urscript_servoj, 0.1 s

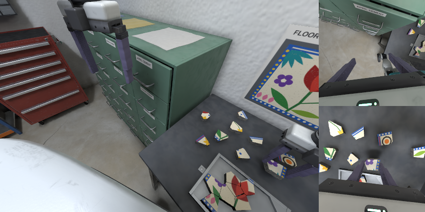R joints 80 60 -82 111 -95 91 73, 425 -282 70, 0 0 -100, -38 -93 0, 55. L joints -16 131 36 107 132 -91 36, 374 302 312, 0 0 -100, 0 -100 0, 128. Torso joints 330. Base. Camera 143 33 500, 63 29 -72, 41 -91 0
servoj([1.3903, 1.0539, -1.4320, 1.9402, -1.6606, 1.5850, 1.2688]) # right
rq_move(145) # right
servoj([-0.2763, 2.2832, 0.6310, 1.8712, 2.2952, -1.5846, 0.6341]) # left
rq_move(0) # left
set_torso([0.330])
set_base([0.000, 0.000, 0.0000])

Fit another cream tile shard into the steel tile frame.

servoj([1.4204, 1.0235, -1.4712, 2.0010, -1.6539, 1.5763, 0.9264]) # right
rq_move(165) # right
servoj([-0.2756, 2.2833, 0.6313, 1.8698, 2.2958, -1.5861, 0.6331]) # left
set_base([0.000, 0.000, -0.0001])
